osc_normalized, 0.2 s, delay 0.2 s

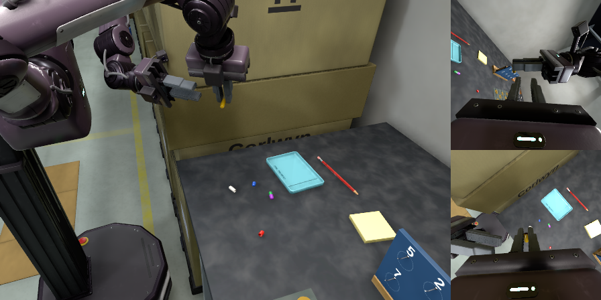R 432 -305 278, 24 30 -92, 80 -60 1, 9. L 370 -277 288, 62 -79 4, -36 -24 90, 21. Camera 216 -852 575, 30 74 -60, 93 -37 -1

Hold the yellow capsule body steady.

[-0.054, 0.045, 0.042, 0.034, -0.004, -0.107, 0.89, 0.000, 0.000, 0.000, 0.000, 0.000, 0.000, 0.62]
